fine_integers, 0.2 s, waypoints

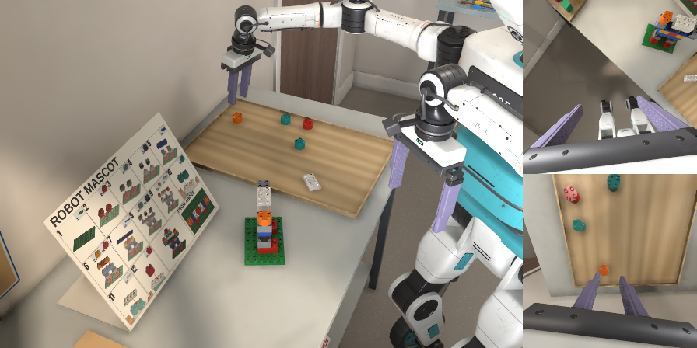R 424 -705 113, 7 -13 -99, 89 46 0, 44. L 368 60 277, 0 0 -100, 0 -100 0, 128. Base. Camera 977 673 1001, -32 -71 -63, -91 42 0
42395,-70515,11268,15674,25700,-1192,4444,36811,6035,27685,31399,23,2,12800,0,0,0

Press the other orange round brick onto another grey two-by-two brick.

41727,-72850,8364,14667,26045,-1216,4444,36818,6035,27675,31408,24,-7,12800,0,-2,2
